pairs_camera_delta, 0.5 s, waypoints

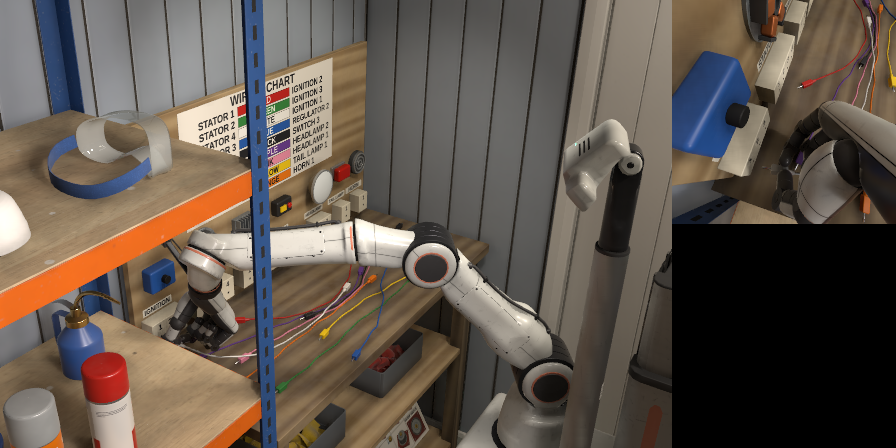R -334 256 1633, -58 77 26, 52 10 85, 0, tips 21 53 154, 28 79 157, 9 64 89, -15 61 79, -31 59 72. Base. Camera 1011, 1 -89 -45

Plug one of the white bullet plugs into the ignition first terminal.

position x=-9 y=-1 z=+7 rotation rx=-1.1 ry=+4.8 rz=+0.3 thumb thumb_x=+4 thumb_y=+20 thumb_z=-10 index index_x=+3 index_y=-21 index_z=-15 middle middle_x=+0 middle_y=-1 middle_z=+0 ring ring_x=+0 ring_y=+0 ring_z=-1 little little_x=+1 little_y=+0 little_z=+1 | base forward=+0 left=+0 turn_left=+0.0
